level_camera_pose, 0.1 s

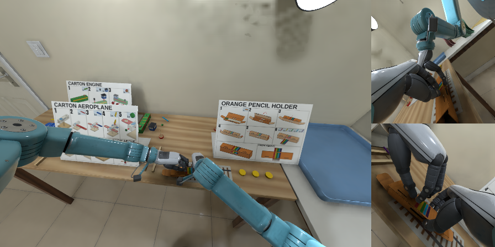R 47 537 289, 0 100 5, -3 -5 100, 30, tips 16 22 124, 21 66 125, 4 67 125. L -13 510 278, 50 87 3, -87 50 -3, 2, tips 15 -39 124, 21 -55 125, 4 -56 125. Base. Head 3 41. Camera 570, 0 66 75, 100 0 0
R512634322500600505497495600030t500500500i500500500m500500500 L497627320550587503413550497002t500500500i500500500m500500500 B500500500 E500500

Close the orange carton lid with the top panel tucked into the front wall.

R512634322500600505497495600015t500507499i500492498m500497499 L497628320550587503413550497005t500503501
